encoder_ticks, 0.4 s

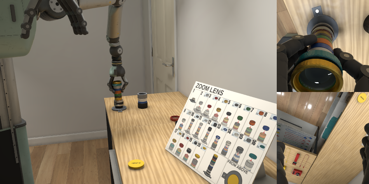R joints 135 -2 -116 81 -71 48 81, 515 45 1348, 0 0 -100, 0 100 0, 126, tips 0 -75 145, 23 74 147, 0 74 147, -23 74 147. L joints 4 102 -132 89 38 14 -49, -128 681 968, -1 -1 -100, 75 66 -1, 37, tips 0 24 144, 23 -18 144, 0 -31 147, -23 -20 145. Torso joints 921. Base. Camera 1231 -270 1363, -75 61 -24, 64 77 -5
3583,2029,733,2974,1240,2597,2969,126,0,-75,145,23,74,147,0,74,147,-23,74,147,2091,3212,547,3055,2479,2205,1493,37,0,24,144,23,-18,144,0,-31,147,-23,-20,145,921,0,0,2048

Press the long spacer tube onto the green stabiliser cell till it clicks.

3584,2029,733,2973,1239,2598,2968,126,0,-75,145,23,74,147,0,74,147,-23,74,147,2043,3208,578,3051,2499,2205,1506,22,0,2,135,23,-13,143,0,-8,141,-23,-12,142,920,0,0,2048
